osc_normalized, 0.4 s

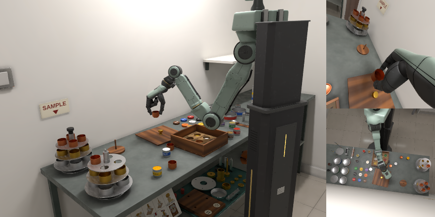R 444 346 185, 1 -1 -100, 50 86 0, 22, tips 19 27 149, 20 82 150, 8 54 76, -13 52 68. Camera -950 967 657, 86 -42 -28, -44 -89 -4

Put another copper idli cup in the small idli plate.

[-0.423, 0.502, 0.134, -0.001, 0.009, 0.217, 0.89, 0.000, 0.000, 0.000, 0.000, 0.000, 0.000, 0.000, 0.000, 0.000, 0.000, 0.000, 0.000]
